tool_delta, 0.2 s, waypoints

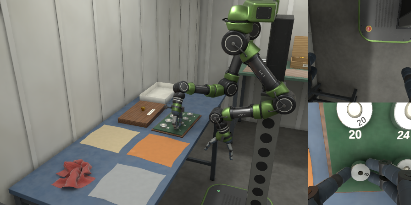R 127 789 1560, 1 100 3, 39 -3 92, 21, tips 0 -20 145, 12 18 146, -12 18 146. L 361 886 1410, -15 98 14, 86 20 -46, 126, tips 0 75 145, 12 -74 147, -12 -74 147. Base. Camera 1690, 0 38 93, 100 1 0

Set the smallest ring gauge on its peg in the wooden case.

R500500506500500500485t500510497i500491497m500491497 L500500500500500500500 B500500500
